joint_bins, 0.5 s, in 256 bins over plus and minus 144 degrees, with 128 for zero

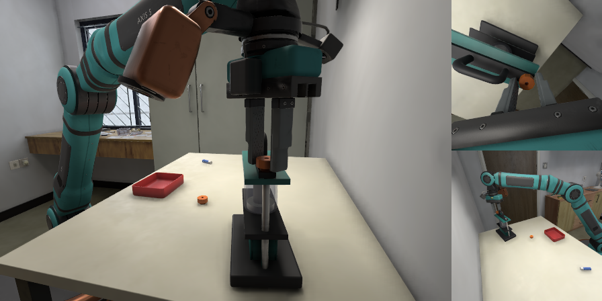R joints 18 31 50 0 98 107, 904 -282 1018, 0 0 -100, 82 -58 0, 31. Camera 961 -565 1090, -36 91 -22, 93 36 -2

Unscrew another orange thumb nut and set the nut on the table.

128 128 128 128 128 127 38
